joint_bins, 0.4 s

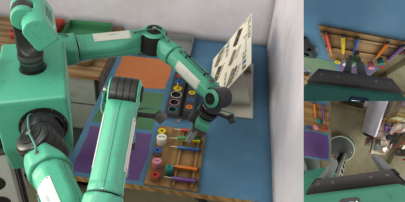R joints 114 77 -68 138 -45 115 -106, 277 -326 335, -8 0 -100, -1 -100 0, 110. L joints 88 10 -97 77 108 -99 47, 551 -6 78, -39 14 -91, -35 -94 1, 14. Torso joints 560. Base. Camera 209 -1170 1158, 14 78 -60, 98 -17 0

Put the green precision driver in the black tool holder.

127 129 128 128 127 128 127 255 138 179 129 178 93 160 124 23 129 128 128 128
